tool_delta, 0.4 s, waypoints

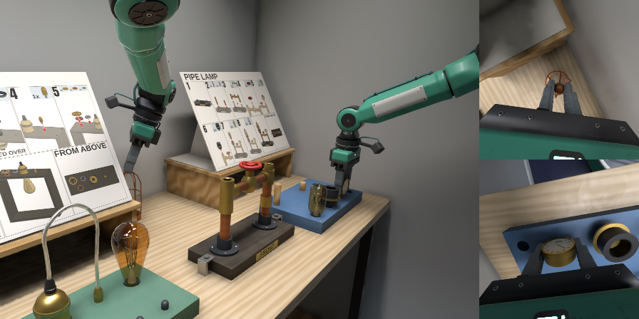R 325 361 1037, 0 100 1, -59 0 -81, 51. L -266 284 893, -33 94 -10, -28 0 96, 17. Base. Camera 427, 1 27 96, 100 -5 0

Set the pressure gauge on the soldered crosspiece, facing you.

R500500475499499500490 L502499480500500500483 B500499500
